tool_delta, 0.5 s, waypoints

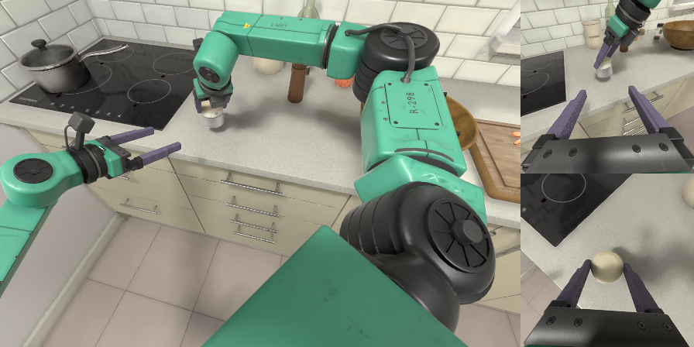R -135 394 529, -24 82 52, 93 4 37, 61. L -227 368 374, 52 37 77, 83 0 -56, 80. Camera 1394, 0 80 60, 100 0 0

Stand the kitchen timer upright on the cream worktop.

R491492528509511480490 L500500500500500500501
